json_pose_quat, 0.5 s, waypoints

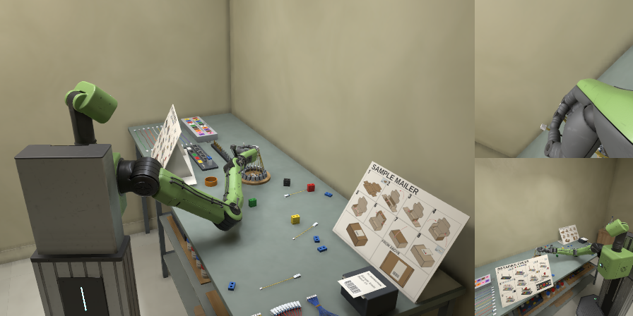R 655 -497 160, 96 28 1, 28 -96 -9, 0, tips 18 39 106, 20 51 108, 6 44 70, -10 41 62. Base. Camera -1167 -470 913, 91 0 -41, 0 -100 -1
{"arm": {"position": [0.655, -0.497, 0.160], "rotation": [0.133, -0.700, -0.066, -0.698], "gripper": 0.000, "thumb": [0.018, 0.039, 0.106], "index": [0.020, 0.051, 0.108], "middle": [0.006, 0.044, 0.070], "ring": [-0.010, 0.041, 0.062]}, "base": [0.000, 0.000, 0.000]}

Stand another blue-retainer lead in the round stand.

{"arm": {"position": [0.654, -0.497, 0.155], "rotation": [0.134, -0.701, -0.067, -0.697], "thumb": [0.018, 0.040, 0.105], "index": [0.020, 0.049, 0.107], "middle": [0.006, 0.043, 0.071], "ring": [-0.010, 0.040, 0.063]}}
